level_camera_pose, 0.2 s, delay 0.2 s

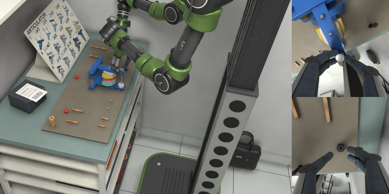R -57 1020 1532, 0 100 0, 20 0 98, 34, tips 0 -26 146, 12 25 147, -12 25 146. L -39 953 1205, -1 100 -1, 71 1 70, 15, tips 0 18 144, 12 -14 146, -12 -15 146. Base. Camera 1947, 5 68 73, 100 -8 0
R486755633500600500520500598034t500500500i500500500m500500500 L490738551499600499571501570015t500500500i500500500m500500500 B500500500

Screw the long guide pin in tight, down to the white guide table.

L491738551500600499589500546019t500502500i500498500m500498500
